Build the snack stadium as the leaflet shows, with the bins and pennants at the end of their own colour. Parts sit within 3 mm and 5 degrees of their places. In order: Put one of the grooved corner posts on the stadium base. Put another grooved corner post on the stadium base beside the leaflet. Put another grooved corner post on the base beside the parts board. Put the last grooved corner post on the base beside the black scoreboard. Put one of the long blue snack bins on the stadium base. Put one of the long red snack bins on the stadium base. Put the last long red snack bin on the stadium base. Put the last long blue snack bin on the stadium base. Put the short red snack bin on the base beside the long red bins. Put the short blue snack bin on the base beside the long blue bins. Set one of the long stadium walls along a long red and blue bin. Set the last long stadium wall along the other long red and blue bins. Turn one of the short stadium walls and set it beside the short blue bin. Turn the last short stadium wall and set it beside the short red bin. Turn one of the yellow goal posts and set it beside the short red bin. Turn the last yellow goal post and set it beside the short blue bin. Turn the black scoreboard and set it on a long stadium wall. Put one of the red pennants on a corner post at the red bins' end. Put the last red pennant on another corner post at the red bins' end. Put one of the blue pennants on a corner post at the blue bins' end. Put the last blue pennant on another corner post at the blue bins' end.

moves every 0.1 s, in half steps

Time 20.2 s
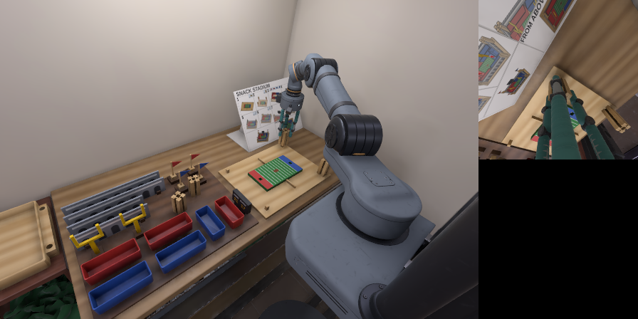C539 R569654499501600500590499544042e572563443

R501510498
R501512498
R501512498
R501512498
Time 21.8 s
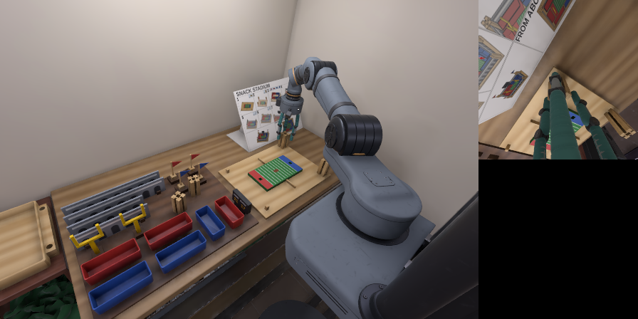C539 R569657499501600500590499543057e572564444

R473432477
R446434452498502499500
R422450431498504499500
R410468421498506499503
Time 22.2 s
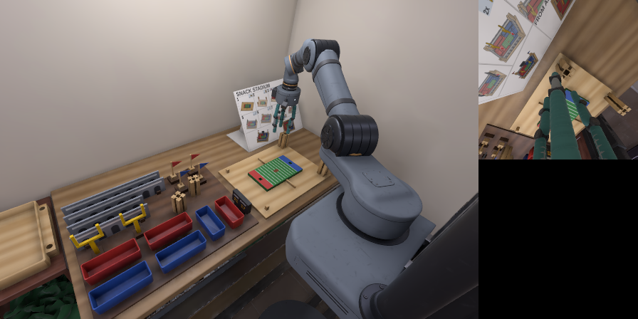C539 R559644490501600500591499542057e564546437

R407478418
R408484420497506500500
R407486418497508500500
R407488418499506502500
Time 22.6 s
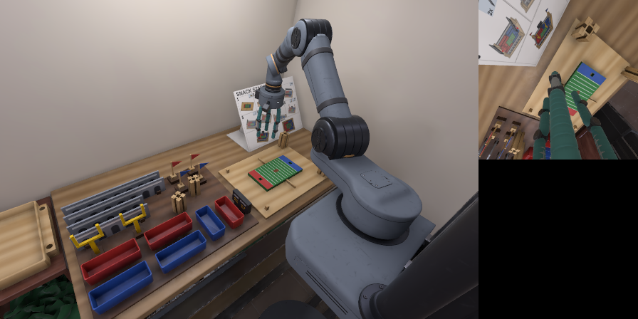C539 R538640473501600500592499538060e550534426

R407488418499506502500
R407488418498508499500
R405490420498506499500
R407492418497506500500
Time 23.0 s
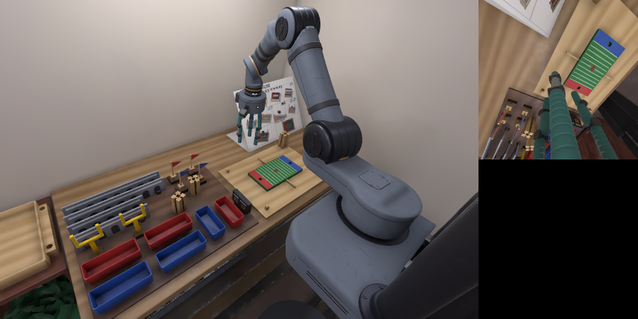C539 R517637455501600501594499534060e537527414

R408492420497506500500
R407492418500506500500
R407496418500506500500
R405496420500506500500
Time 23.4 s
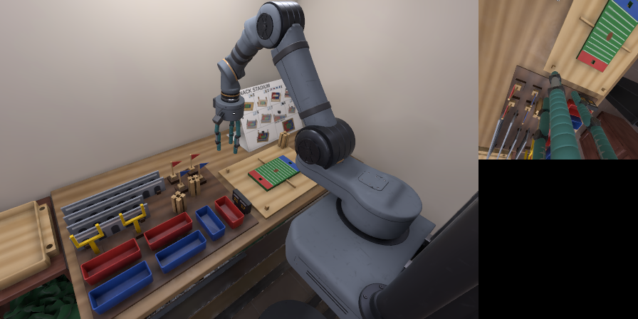C539 R497636437500600501596499529060e524524402

R405498420499506502500
R407502418499506502500
R411510422
R418518430500502500500
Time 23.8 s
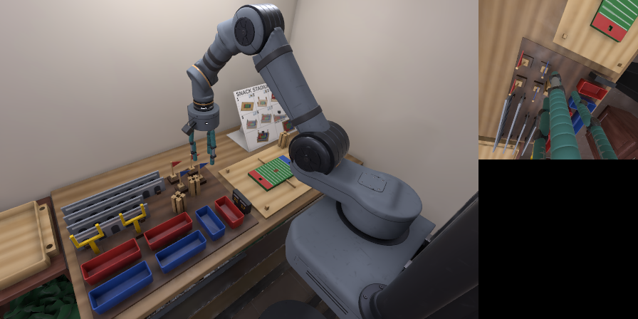C539 R476637420500600500597500525060e511526390

R444530452500502500500
R473536477
R492524494
hold
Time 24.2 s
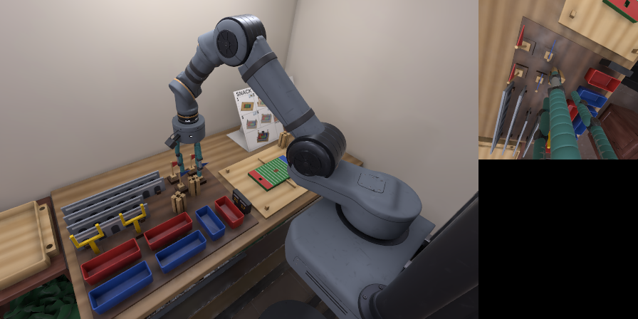C539 R468643413501600500597499524060e503530387

hold
hold
R500520503
R499542507
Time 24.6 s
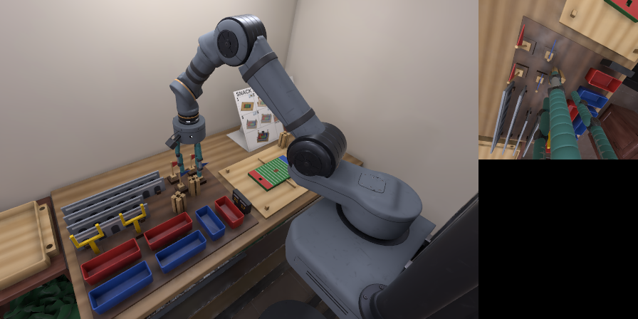C539 R468644413500600500597500524060e503531388

R498556506
R499556502
R500546500
R500534500
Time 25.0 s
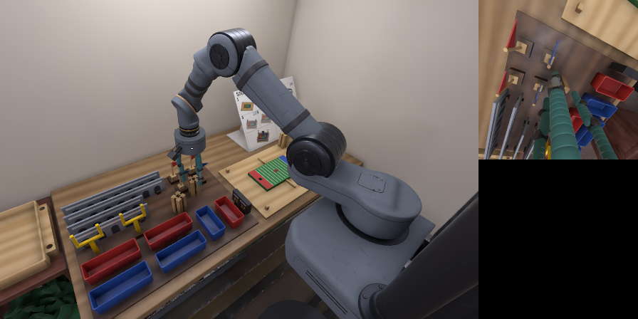C539 R468656414501600500597499524060e499538391

R500526500
R500520500
R500510500
R500502500500502500500
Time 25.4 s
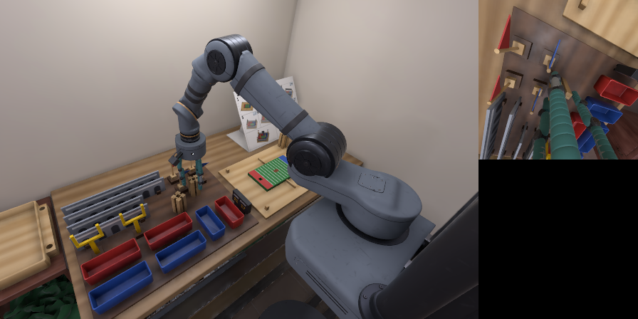C539 R468660414500600500597500524060e498541392

hold
R500500500500500500476
hold
hold
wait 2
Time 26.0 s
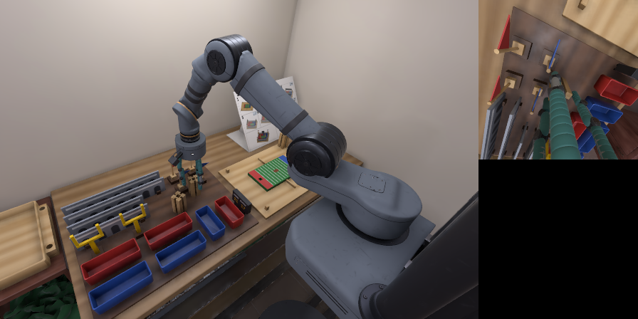C539 R468660414500600500597500524060e498541392

hold
hold
hold
hold
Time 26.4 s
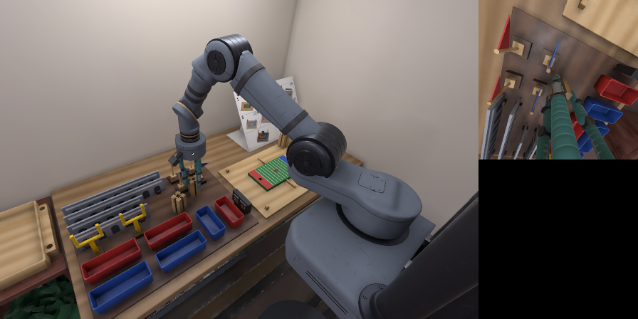C539 R468660414500600500597500524042e498541392

hold
hold
R500500500500500500493
R500500500500500500504
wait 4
R500474500
R502442501
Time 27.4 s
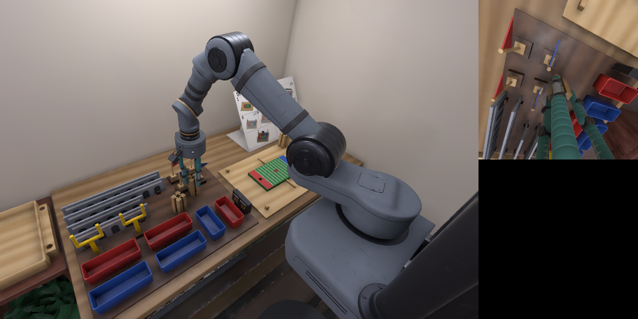C539 R468656414500600500597500523042e498540391

R508410506
R517392514500498500500
R536394535498496499500
R557412556498492499500
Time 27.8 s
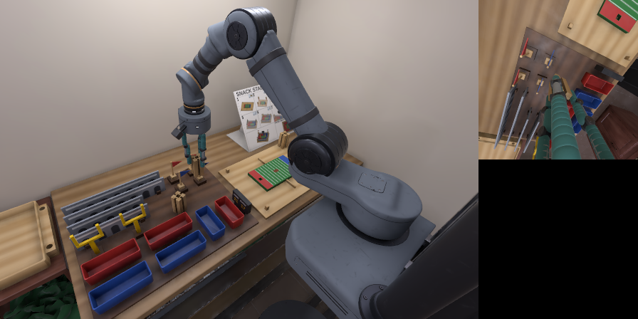C539 R473634419500600501597500526042e508527389

R574448576497488500500
R587482586497484497500
R590512589498484499500
R584536584500486500500
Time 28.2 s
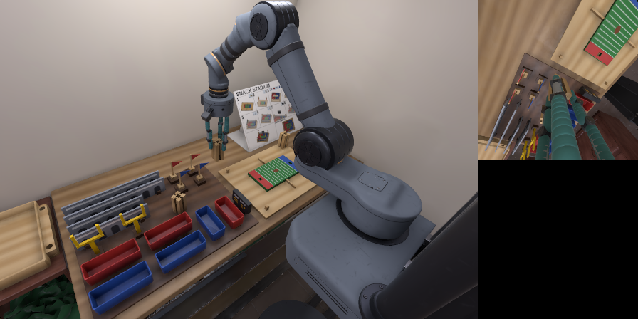C539 R492632437500600499593500536042e521524399

R566568564500490500500
R545590543501494498500
R520584522
R505560507
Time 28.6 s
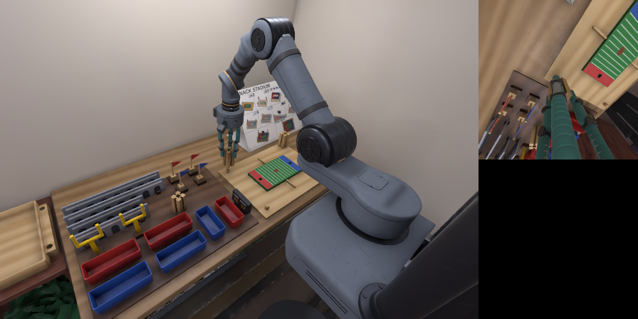C539 R500649445501600499592500540042e524533411

R500530497
R500508497
hold
hold
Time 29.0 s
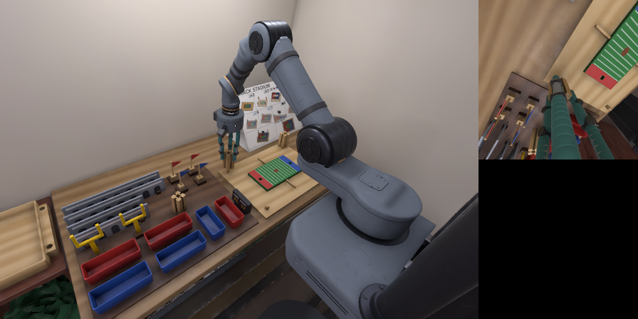C539 R500652445501600500592500540042e522535412

hold
R498504499500498500500
R497508497
R496510499502498501500
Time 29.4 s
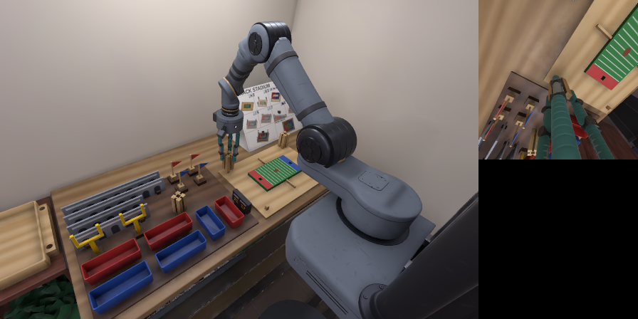C539 R500653445500600500591500541042e522536413

R497510500
R501512498
R501512498
R500512500
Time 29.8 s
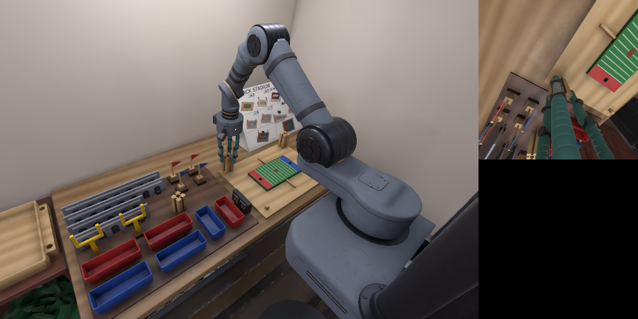C539 R500655445500600500591500541042e521537413

R500510500
R500510500
R500510500
R500510500
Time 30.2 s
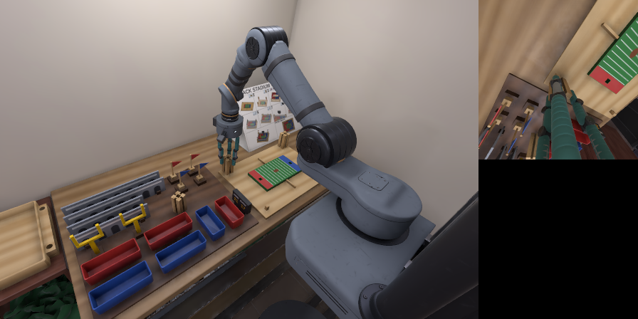C539 R500658445500600500591500541042e521539414

R500510500
R500506500
hold
hold
R500502500500500500515
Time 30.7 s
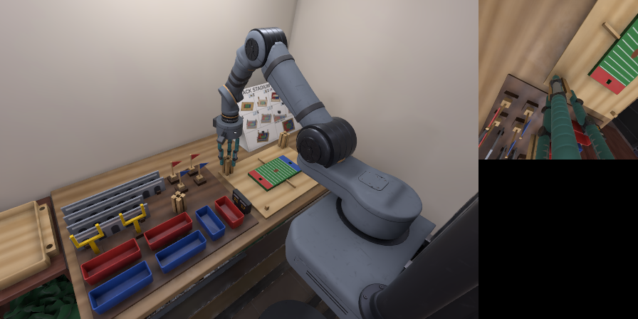C539 R500659445500600500591500541042e521540415

hold
hold
hold
hold
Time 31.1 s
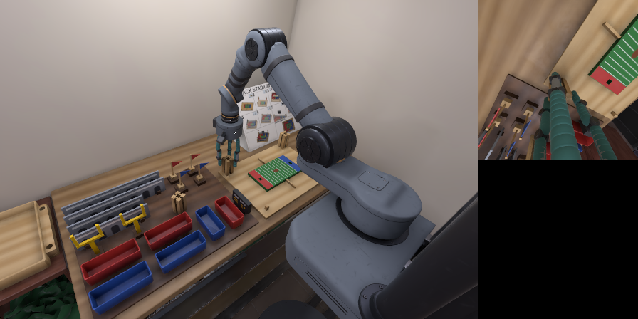C539 R500659445500600500591500541057e521540415

hold
hold
hold
R500476500
R497450497
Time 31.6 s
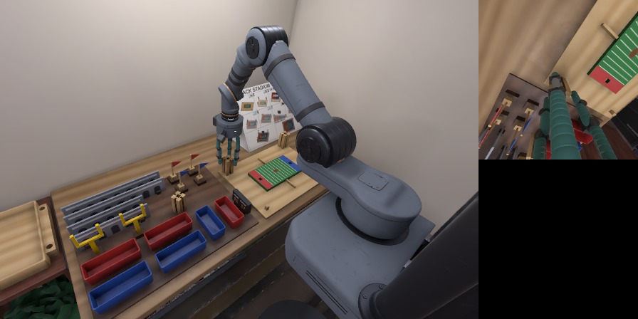C539 R499656445500600500591500541057e521538414

R486430480500498500500
R468426460498494499507
R449444436498488499500
R434468418498484499500
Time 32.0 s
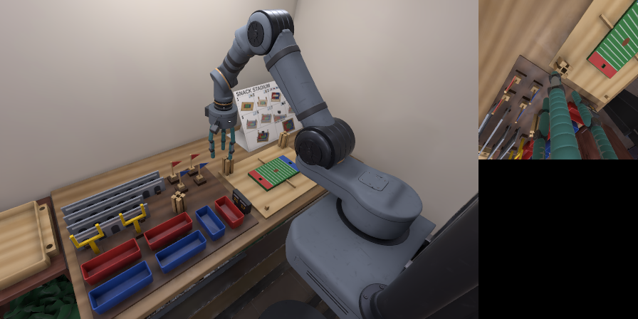C539 R492642435500600500588500547064e520529404

R429484408498480499500
R429490408500478500500
R429494408500478500500
R427496410500478500500
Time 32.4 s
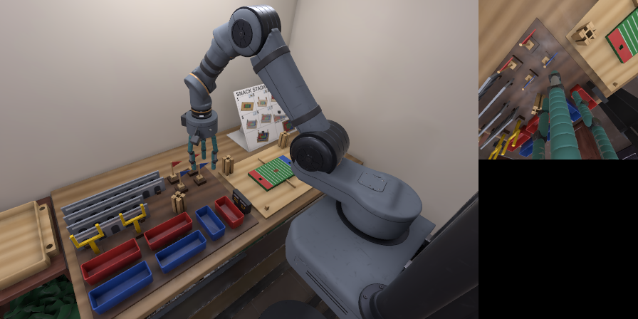C539 R476640414500600501580500561064e511526390

R427498410498478499500
R430502409497480500500
R436512414499484502500
R443524425499486502500
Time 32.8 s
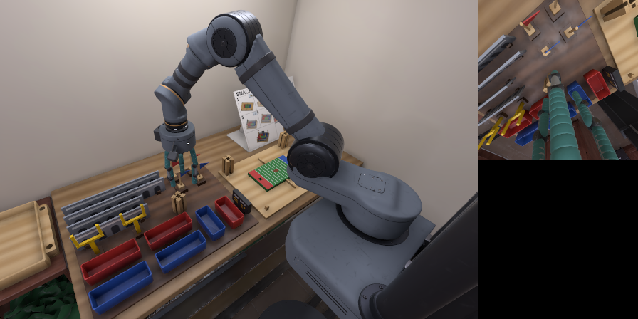C539 R461642395500600500570500571064e501528378

R465536455500492500500
R486540486
R499526502
hold
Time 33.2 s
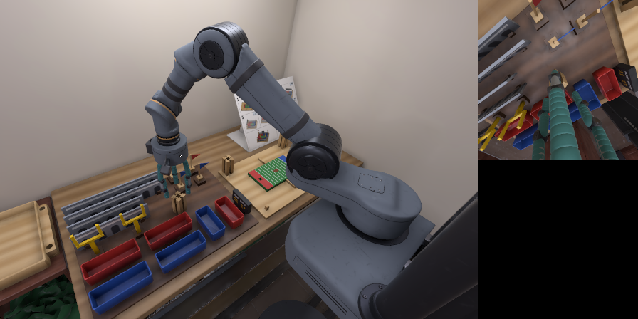C539 R457648392501600500569499573064e495533375

hold
hold
R498522499
R500544500
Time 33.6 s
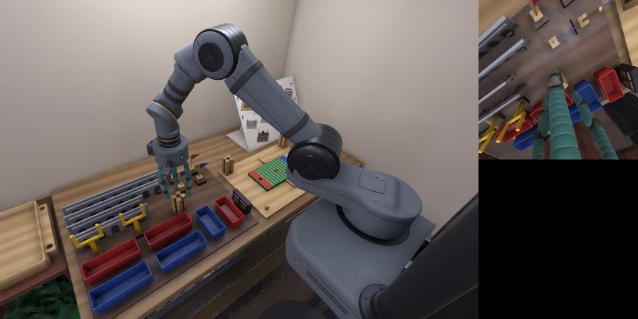C539 R457651391501600500569500573064e494533376

R500548500
R500540500
R501530498
R500520500
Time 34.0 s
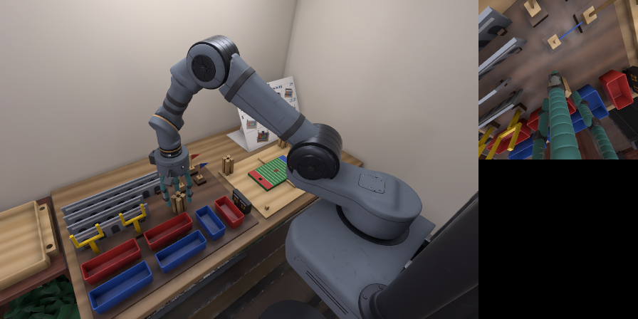C539 R457659391501600500569500573064e490539377

R500510500
hold
hold
R500500500500500500472
hold
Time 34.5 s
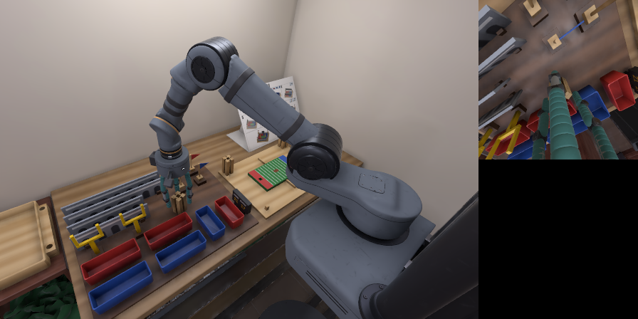C539 R457660391500600500569500573064e490540377

hold
hold
hold
hold
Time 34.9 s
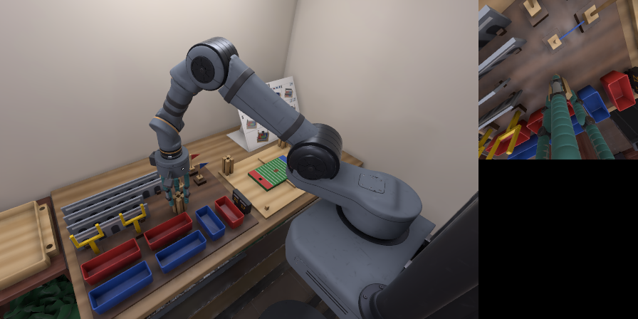C539 R457660391500600500569500573042e490540377

hold
R500500500500500500493
R500500500500500500504
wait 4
R500476500
R503450500
